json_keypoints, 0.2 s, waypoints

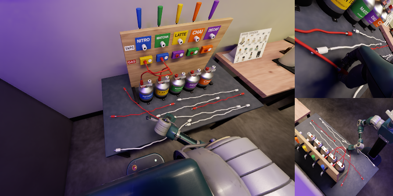R 325 -231 15, -6 -11 -99, 69 -73 4, 12, tips 15 34 124, 23 60 125, 6 61 125, -10 42 57, -22 41 51. Base. Head -16 56. Camera 119 -23 719, 54 -15 -83, -28 -96 0
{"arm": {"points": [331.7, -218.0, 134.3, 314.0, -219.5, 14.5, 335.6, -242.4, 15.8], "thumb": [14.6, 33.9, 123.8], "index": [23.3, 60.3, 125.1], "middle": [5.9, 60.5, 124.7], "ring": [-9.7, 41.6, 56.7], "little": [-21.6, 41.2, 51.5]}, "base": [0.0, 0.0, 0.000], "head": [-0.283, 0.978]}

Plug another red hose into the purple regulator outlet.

{"arm": {"points": [331.4, -218.7, 141.9, 317.3, -224.3, 22.4, 331.1, -238.9, 23.2], "thumb": [17.6, 61.9, 111.8], "index": [21.0, 45.1, 119.1], "middle": [5.7, 47.5, 118.7], "ring": [-10.7, 42.6, 55.7], "little": [-21.3, 41.2, 51.4]}, "base": [-0.1, 0.1, 0.000]}
